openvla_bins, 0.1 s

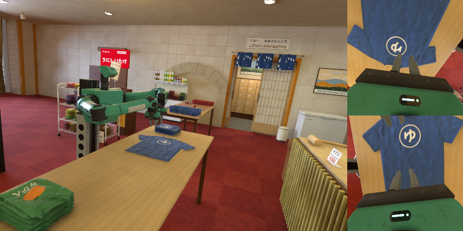R -159 75 1510, 1 83 56, 95 16 -25, 23. L -123 50 1643, -10 97 20, -95 -15 26, 21. Base. Camera 593, 10 -97 -20

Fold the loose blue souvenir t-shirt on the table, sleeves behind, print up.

122 131 125 126 127 130 60 127 129 137 128 128 128 59 128 128 128
